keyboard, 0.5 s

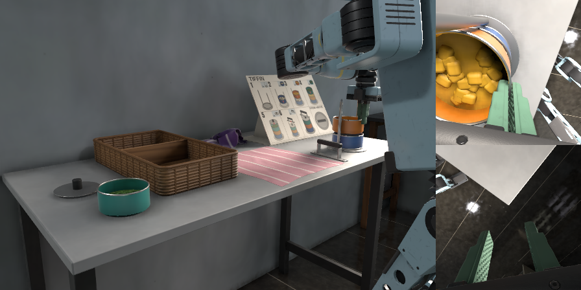R 716 37 1346, 2 100 -1, 0 1 100, 40. L 513 192 1235, 0 100 1, 64 1 -77, 3. Base. Camera 304, 0 22 98, 100 0 0

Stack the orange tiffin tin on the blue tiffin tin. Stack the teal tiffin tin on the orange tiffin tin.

L> a1 f6 w1 x3
